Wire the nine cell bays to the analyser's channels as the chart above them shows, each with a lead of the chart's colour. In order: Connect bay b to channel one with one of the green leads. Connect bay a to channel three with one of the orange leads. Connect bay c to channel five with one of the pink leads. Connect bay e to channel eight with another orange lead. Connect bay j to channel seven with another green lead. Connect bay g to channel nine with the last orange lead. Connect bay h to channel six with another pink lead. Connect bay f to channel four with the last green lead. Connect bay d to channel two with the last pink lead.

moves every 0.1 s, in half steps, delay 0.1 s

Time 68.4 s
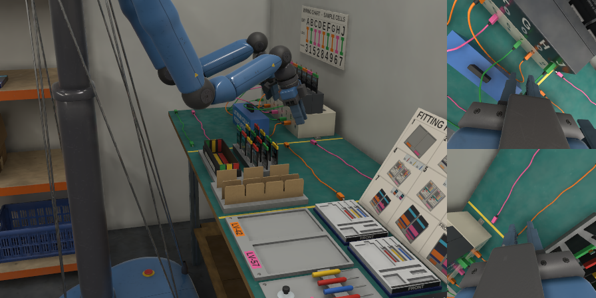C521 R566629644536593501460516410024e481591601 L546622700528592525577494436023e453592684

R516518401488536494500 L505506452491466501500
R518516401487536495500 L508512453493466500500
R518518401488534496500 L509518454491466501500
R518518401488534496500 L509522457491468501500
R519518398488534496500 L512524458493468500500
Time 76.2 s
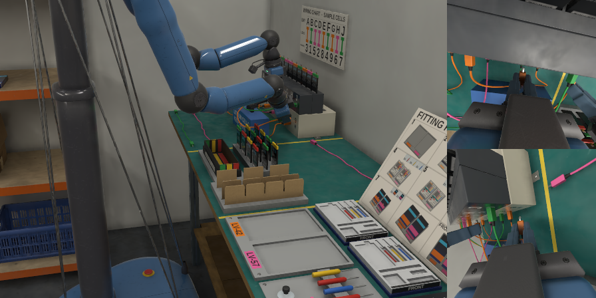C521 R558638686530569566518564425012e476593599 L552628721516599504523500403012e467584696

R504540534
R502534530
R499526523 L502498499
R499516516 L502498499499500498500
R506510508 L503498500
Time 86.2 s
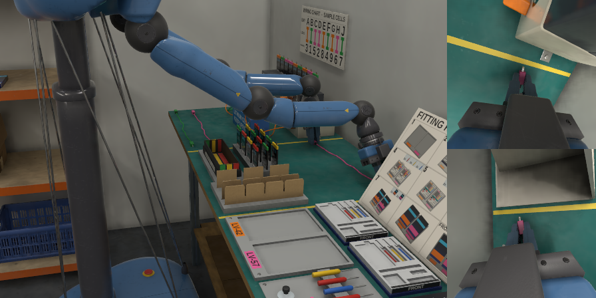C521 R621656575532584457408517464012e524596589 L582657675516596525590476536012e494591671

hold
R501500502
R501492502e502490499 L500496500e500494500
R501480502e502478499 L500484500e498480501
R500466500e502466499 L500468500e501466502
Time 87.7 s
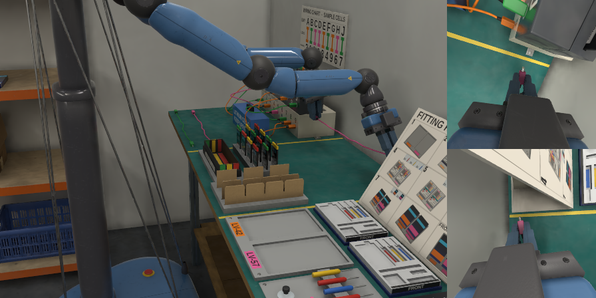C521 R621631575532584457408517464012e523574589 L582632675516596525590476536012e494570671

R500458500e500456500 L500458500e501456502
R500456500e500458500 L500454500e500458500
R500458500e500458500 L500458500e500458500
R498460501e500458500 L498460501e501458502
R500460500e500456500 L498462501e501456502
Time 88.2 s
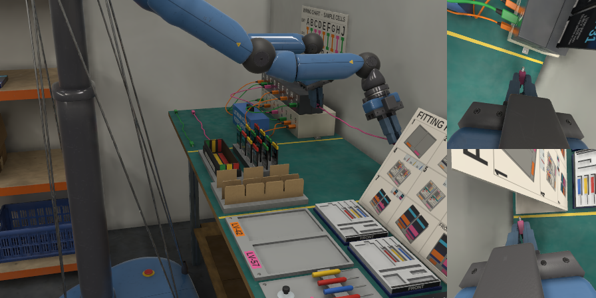C521 R621620575532584457408517464012e523562589 L582621675516596525590476536012e494558671

R500468500e503454500 L500468500e503454500
R500480500e502470499 L500480500e503468500
hold
hold
R500498500
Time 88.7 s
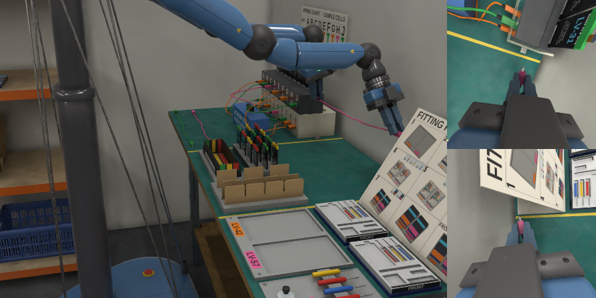C521 R621614575532584457408517464012e524553589 L582615676516596525590476536012e494549671

hold
hold
R490496503 L490496500500502500500
R477496509500498500500 L480494502501504502500
R455496520500496503500 L462492505500506503500
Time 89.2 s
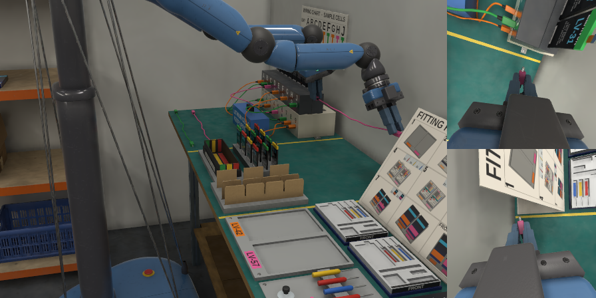C521 R620614575532584457408517464012e523555589 L581615676516596525591476534012e493551672

R435494526500496503500 L443488509501510504500
R419492531498494501500 L427486518502514503500
R411490534497494502500 L419486521502516503500
R409490538498494504500 L416488527502518503500
R409492538500492503500 L418488533502520503500
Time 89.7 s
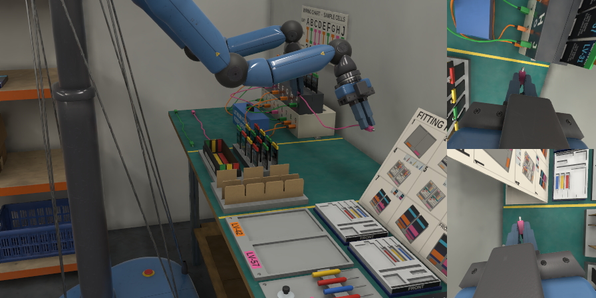C521 R600612584533584458410515459012e505573591 L563612679517596524595478523012e478569674

R409496538500490503500 L422490538501520502500
R410496539500492503500 L424492542501520502500
R410494539500492503500 L425494546500520500500
R410492539500490503500 L427494549499520498500
R410492539498490501500 L432494553499520498500
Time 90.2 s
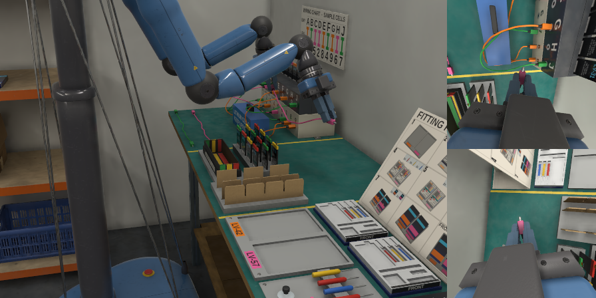C521 R575610594536585461414514451012e485585591 L542609691521596520597477504012e458583680

R413494540498490501500 L437496552499520498500
R421496537500490503500 L444498549499518498500
R432496531501490502500 L454498542499516498500
R452498522500494500500 L471500528500510500500
R472500512500496500500 L483500514500506500500
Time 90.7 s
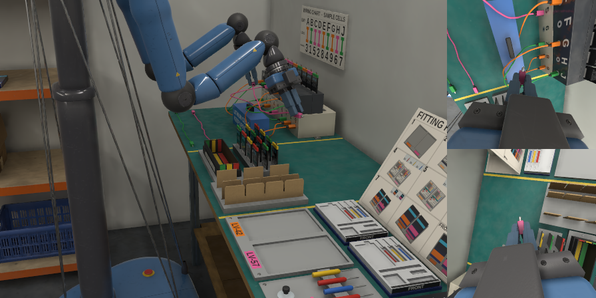C521 R553609604539585465419513442012e468590589 L527608704527595514596475487012e442589685

R489500505 L493500507
hold
R500500500
hold
hold
B500505500
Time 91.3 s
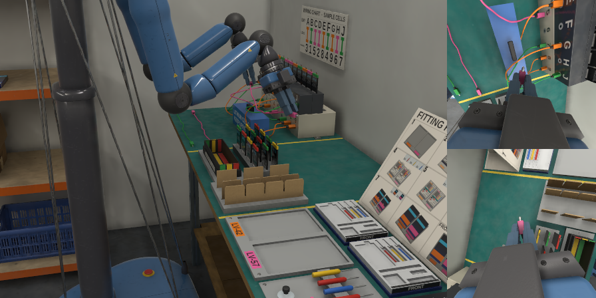C521 R551609605539585465420513441012e465591588 L526609705527595514596475486012e440590686

B501515500
B502527500
L497502510 B503536500
L496502512 B503545500
B503551500
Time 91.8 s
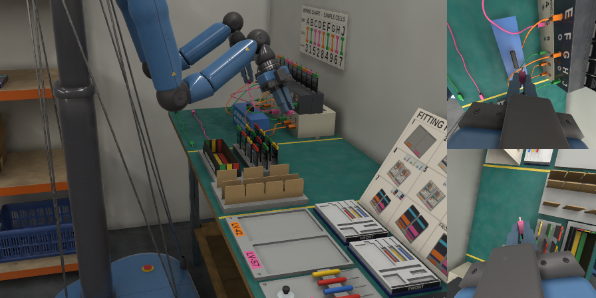C521 R549609615539585466420513442012e463591598 L523608714527595515596475486012e437590696

B503555500
B504556500
B504554499
B503551499
B503545500
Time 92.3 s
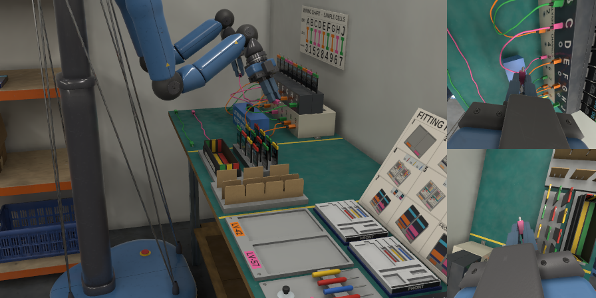C521 R541608645539585465420513442012e456591628 L516609745527595514596475486012e430590725

B503538500
B502528500
B501517500
hold
hold
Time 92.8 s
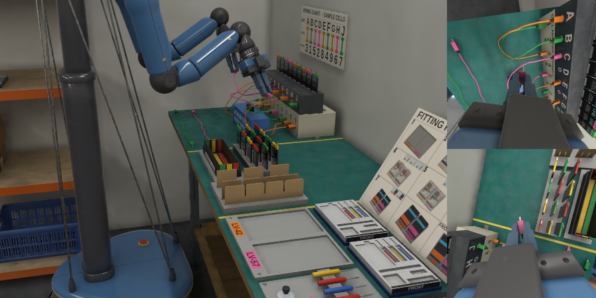C521 R537608664539585465420513442012e451591646 L512609764527595513596475486012e426590743

hold
hold
hold
hold
hold
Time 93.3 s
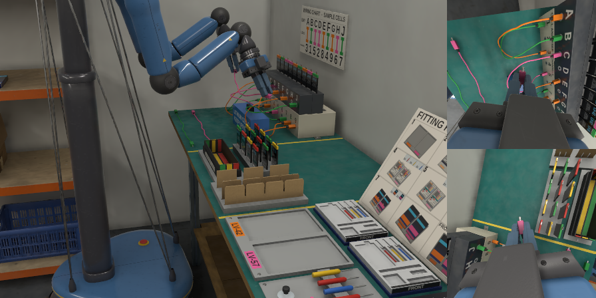C521 R537609662539585465420513442012e451591645 L512608762527595514596475486012e426590743

hold
hold
R500498507500496500500 L504496499500502500500
R499496523500490500500 L511496505500504500500
R500492544500480503500 L523492511497508500500
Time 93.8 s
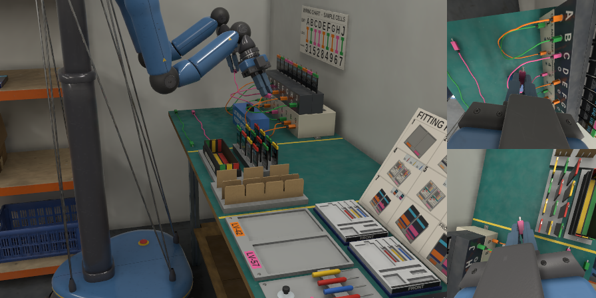C521 R537609663540585466421513441012e451591646 L512608762527595514596475485012e427589743

R502488562500472503500 L532490514497512500500
R503486574500468503500 L543486516497518500500
R502488579499466506500 L549486514497520500500
R503490584499464506500 L551486513497522502500
R501492585500462503500 L550488511498524504500
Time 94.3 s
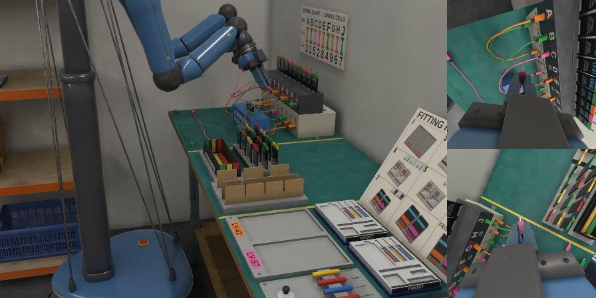C521 R538606680545586476438510422012e454589651 L522605766528596508593475473012e436586746

R501494585500462503500 L546490509499524506500
R502496586498464504500 L540492508501524504500
R502500589497464502500 L538496505502524506500
R502506589497464502500 L534500503503522508500
R504514593497464502500 L532500500503522508500
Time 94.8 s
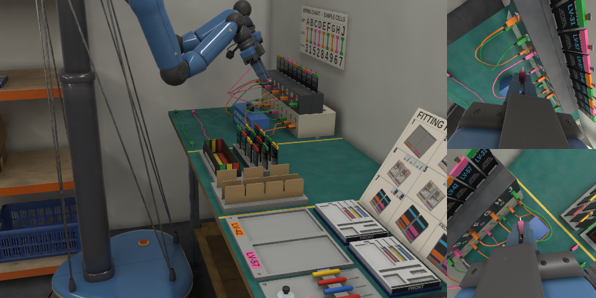C521 R538605704548587490469506405012e459586659 L535604768524597501585479452012e450579750

R504520593496464501500 L528502498506522508500
R507536583496462501500 L524504495506522508500
R512552570497464500500 L523506494506522508500
R516570543499470498500 L520508493506520508500
R520580518500476497500 L517506493507518507500
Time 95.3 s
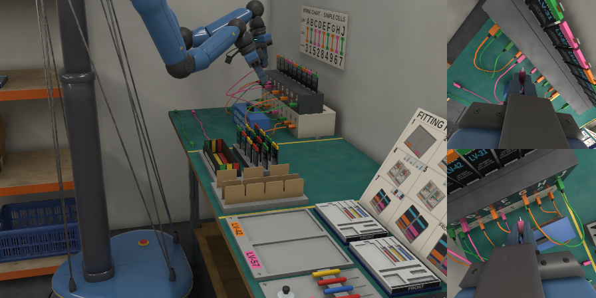C521 R541613728548588502503501400012e462583668 L542605768516599502575489434012e459573751

R521584505500480497500 L514506492507516507500
R518576502500482497500 L511504495506512505500
R513556501500488497500 L507504495504508502500
R507536500502492499500 L503502498501504502500
R503518498 L500500500501502502500
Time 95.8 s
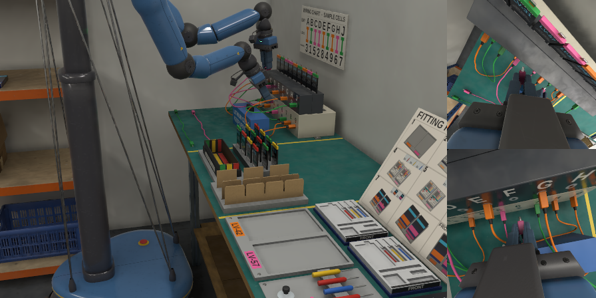C521 R546634731549587511521500402012e463583666 L546607766511599505565497424012e463569750

hold
hold
hold
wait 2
L498500501
hold
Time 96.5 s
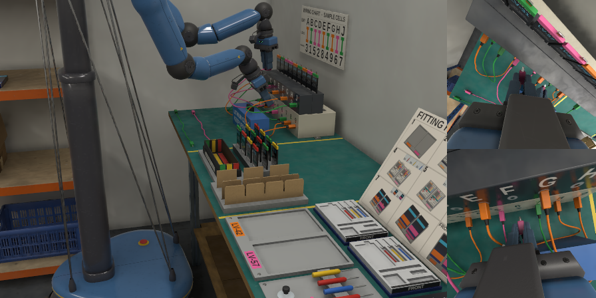C521 R546636731548587512523501403012e463583666 L546607766510599506565498424012e464569750

L498498501
hold
hold
R504510502
R511524505
R516538506
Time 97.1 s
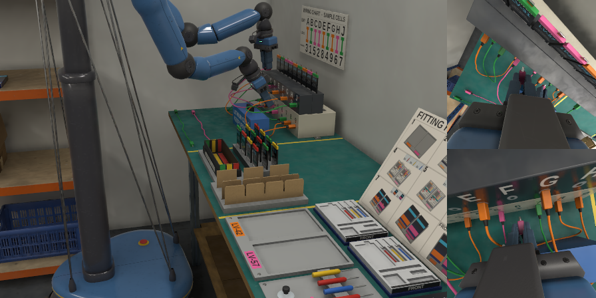C521 R547638731548587512523501403012e463583666 L546607766510599506565498424012e464569750

R516548506
R511542505
R505528504500500500500
R507514503
R515502504
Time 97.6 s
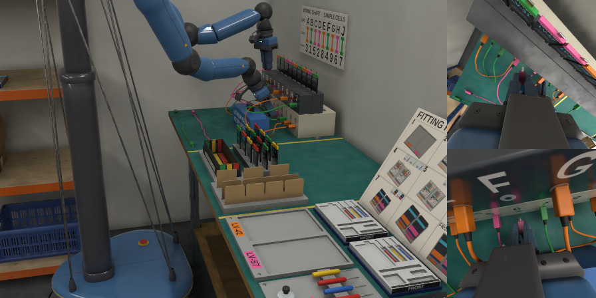C521 R550648733548587512523500403012e467580669 L546607766510599506565498424012e464569750

R518498504
R518500504
R521498505
R522498504
R522498504
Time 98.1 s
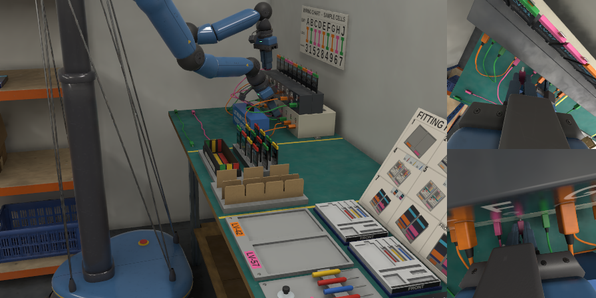C521 R554648734547587511523500403012e471577672 L546607766510599506565498424012e464569750

R525498504
hold
hold
R511498502
R506498501
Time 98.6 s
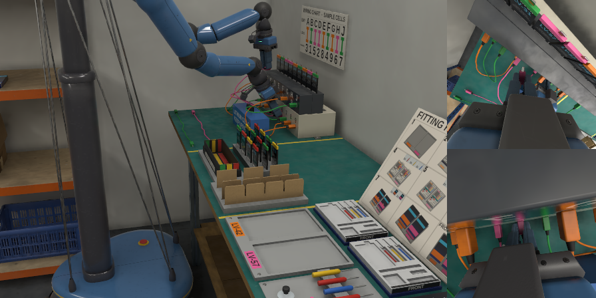C521 R555648734547588511523500403012e473576673 L545606766511599506565498424012e464569750

R500498500
R496498498
hold
hold
hold
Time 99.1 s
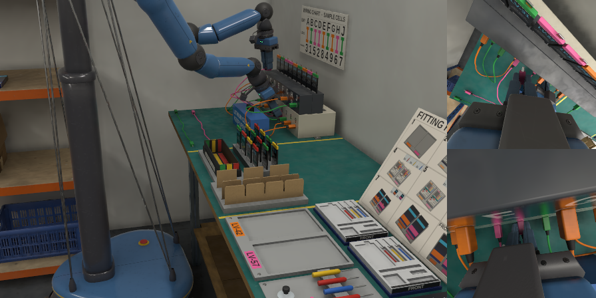C521 R555648734548587512523500403012e472577672 L546607766510599506565498424012e464569750

R496498498500500500512
hold
hold
hold
hold
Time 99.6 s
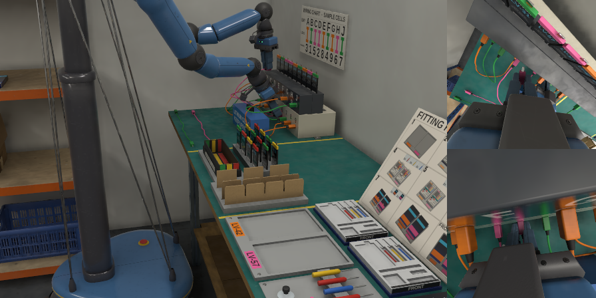C521 R555648734548587512523500403020e472577672 L546607766510599506565498424012e464569750

hold
R497492500
R493480497
R485462496500502500500
R474440494
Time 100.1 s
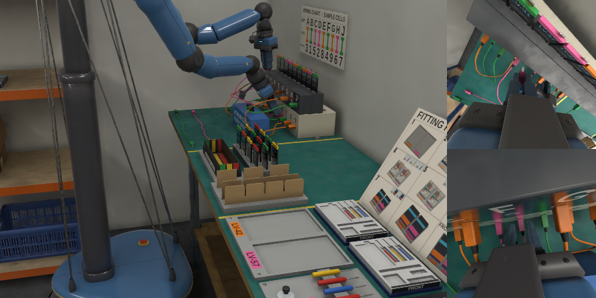C521 R554645733548587512523500403024e470578671 L546607766510599506565498424012e464569750

R467420491499502498500 L498498497
R462412488499504498500 L498498494
R460420472498506501500 L499502478502504499500
R460438443498510501500 L500506456502512499500
R464464418499514498500 L502508430502516499500
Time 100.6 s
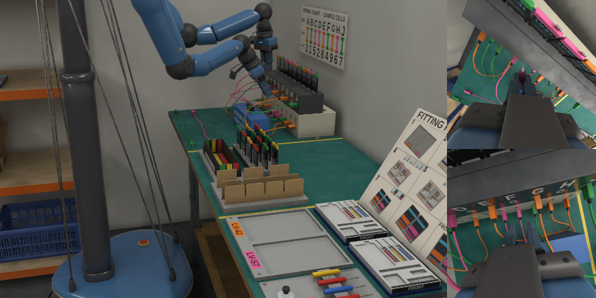C521 R544624728549587510519500402024e462583665 L546607763511599506563498422012e463570749

R468488400499516498500 L503510407502520499500
R471500390498518501500 L502514396503524498500
R473502389498518501500 L501518394502524496500
R474502391498518501500 L501522394500524497500
R473500392497516500500 L500528397502522499500
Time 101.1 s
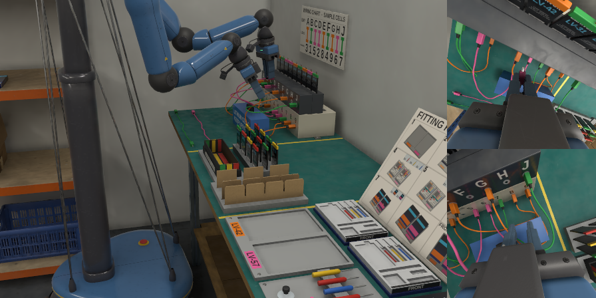C521 R535621700550587502504500400024e450590649 L546611737514599506545499411012e461572738

R475496395499516498500 L500534400502522499500
R477494394500516500500 L500538400500522497500
R479494405498514501500 L512542413499520498500
R484496426498510501500 L535546439500516500500
R491498453500506500500 L545540466500510500500
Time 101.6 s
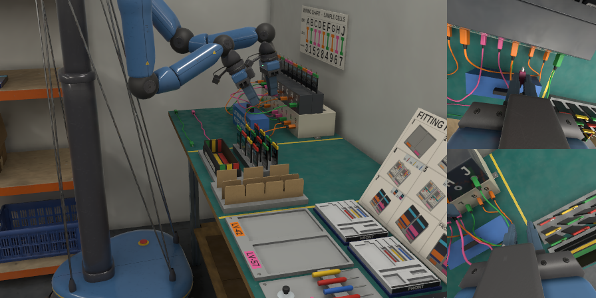C521 R528620673549587495490499400024e436592636 L548622711516599504527500404012e460572727

R497498478500504500500 L539526489499506498500
R500500493 L525512504
R499500498 L512502506
hold
hold
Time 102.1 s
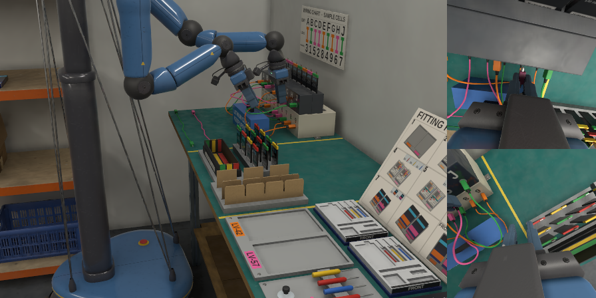C521 R527620668549587494488500401024e432592634 L556628708516599503523500403012e468564724

hold
hold
L507500503
L516498506
L521498505502500499500
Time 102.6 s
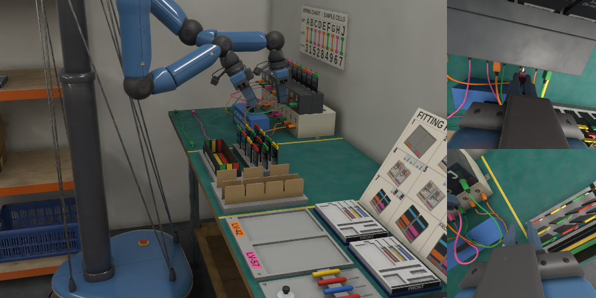C521 R527620668549587494488500401024e432592634 L556627708516599504523500403012e469563724

L521500505
L520498503
L522498507
L525498507
L526498506
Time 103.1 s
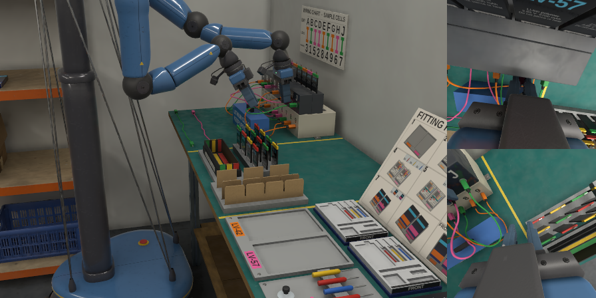C521 R527619668549587494488500401024e432592634 L560627709515599504523501403012e474557724

L522498507
hold
L512498504
L507498503
L501498502
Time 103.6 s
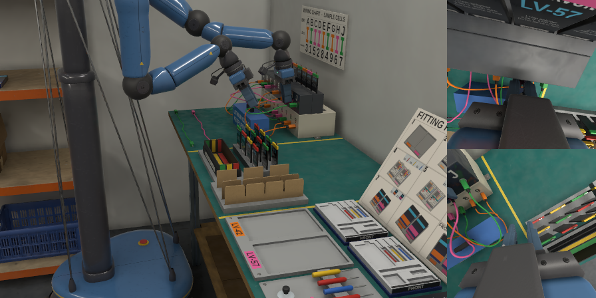C521 R527619668549587494488500401024e432592634 L561627709515599504523500403012e476555724

L497498500
hold
hold
hold
hold
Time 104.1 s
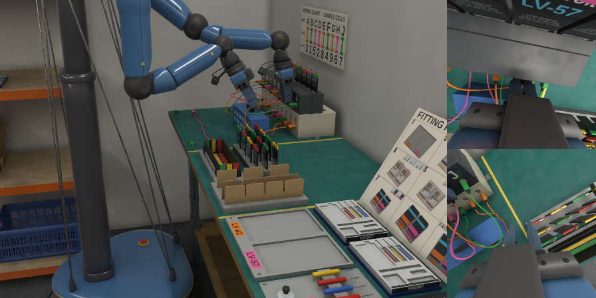C521 R528620668549587494488500401024e432592634 L561627709517598504523500403012e473558724

L497498500500500500512
hold
hold
hold
L498498501
hold
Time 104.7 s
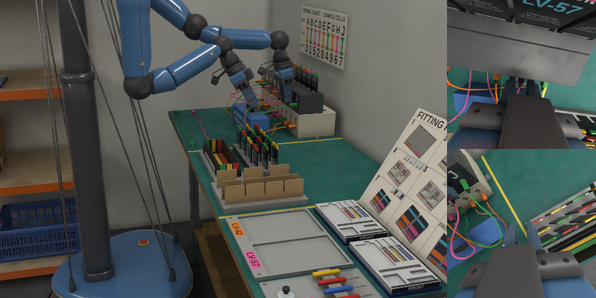C521 R527620668549587494488500401024e432592634 L560627709517598504523500403024e473558724

R498500501500502500500 L500494500500498500500
R494502502501504502500 L496484498500494500500
R484506502501508504500 L485470503499488498500
R474510501502512506500 L469456512499480498500
R465514503503516508500 L448462527499474496500
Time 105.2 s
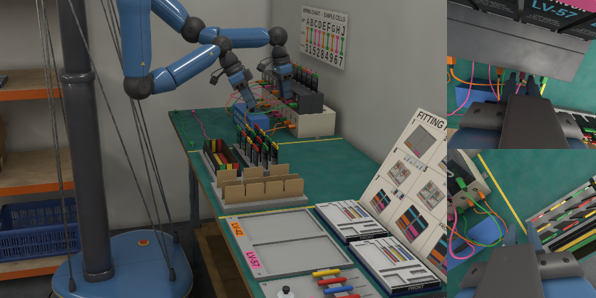C521 R525621668547588492483500401024e432592634 L558622710517598505530500404024e471561724

R456516504503522510500 L429486545501470494500
R452518505503526510500 L418504561503466493500
R453520506504526509500 L416508565503464493500
R453522506505526511500 L416510565504464495500
R452520505505526511500 L416508562505466497500
